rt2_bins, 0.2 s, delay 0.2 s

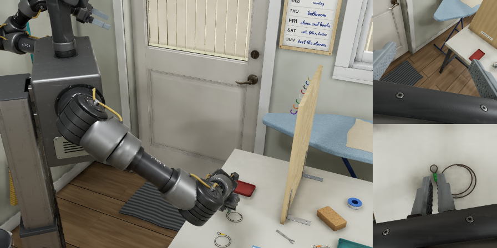R 565 -76 36, 38 36 -85, 69 -72 0, 9. L 222 509 631, 87 -2 -50, -7 -99 -8, 110. Base. Camera 66 -1181 1079, 25 84 -49, 96 -28 0

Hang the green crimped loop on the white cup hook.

0 129 129 123 128 128 128 233 128 128 128 128 128 128 0 128 128 128
